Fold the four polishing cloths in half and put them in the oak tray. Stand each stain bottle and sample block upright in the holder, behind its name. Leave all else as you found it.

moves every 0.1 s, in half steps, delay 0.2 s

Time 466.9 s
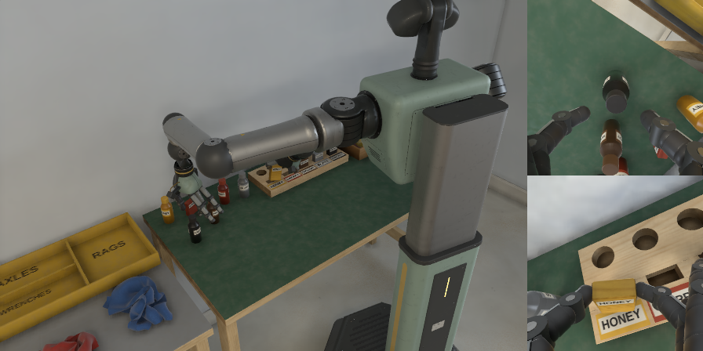C534 R501743624458570558590523537039t500470645i523584643m500527646r477577646e605697621 L430735552500600500413500548051t500535645i523399631m500467647r477397629e467649491

R487500498528478489500
R492500497526482492500
R497498497520488495500
R500496497516490496500
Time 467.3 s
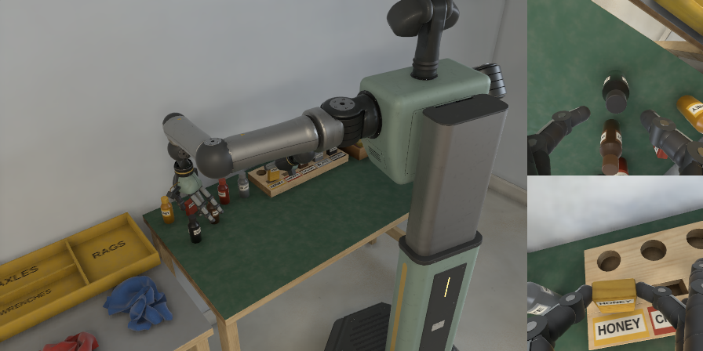C534 R498744624455563563585510551039t500470645i523584643m500527646r477577646e603693623 L430735552500600500413500548051t500535645i523399631m500467647r477397629e467649491

R501498499510494496500
R501498499506496497500
hold
hold
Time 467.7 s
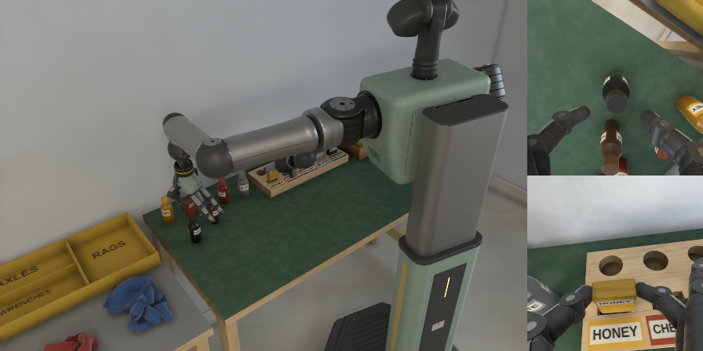C534 R498744624453558567582502557039t500470645i523584643m500527646r477577646e600689624 L430735552500600500413500548051t500535645i523399631m500467647r477397629e467649491

R501498499
R497500497500498500500
R494502497
R493502499501498501500
R497502500
